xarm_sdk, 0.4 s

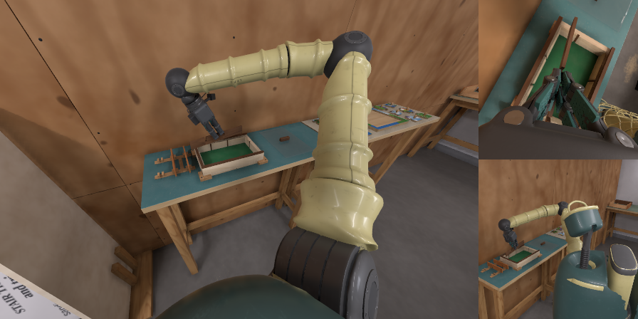R 590 -428 126, -12 -44 -89, -97 22 1, 5. Camera 110 -63 456, 54 -57 -62, -72 -69 0
arm.set_servo_cartesian([590.0, -428.4, 125.7, 179.1, -27.4, -102.5])
arm.set_gripper_position(38)

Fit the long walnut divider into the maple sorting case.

arm.set_servo_cartesian([575.3, -458.9, 108.0, 178.7, -27.9, -112.5])
arm.set_gripper_position(0)
